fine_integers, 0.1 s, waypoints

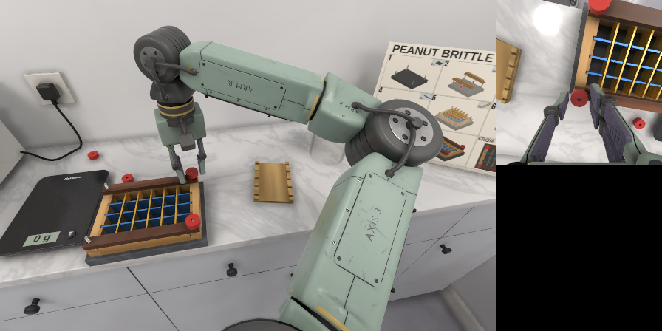R 597 197 86, 0 0 -100, -49 87 0, 35. Base. Head 9 43. Camera 238 12 450, 73 11 -68, 15 -99 0
59683,19723,8556,8033,-30362,-28,3458,0,0,0,1491,7463

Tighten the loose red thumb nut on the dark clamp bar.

59767,19743,8568,12180,-28946,-25,0,5,13,-8,1459,7464
